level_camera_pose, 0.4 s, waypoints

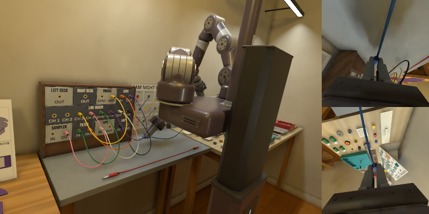R 300 157 1222, 48 77 42, -66 0 75, 12. L -35 389 1002, -57 78 -27, 44 1 -90, 12. Base. Camera 456, 3 21 98, 99 -12 0
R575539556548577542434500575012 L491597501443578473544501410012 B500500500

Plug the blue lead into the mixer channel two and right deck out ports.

R575539555548577542434500575000 L492561502436577498504501400000
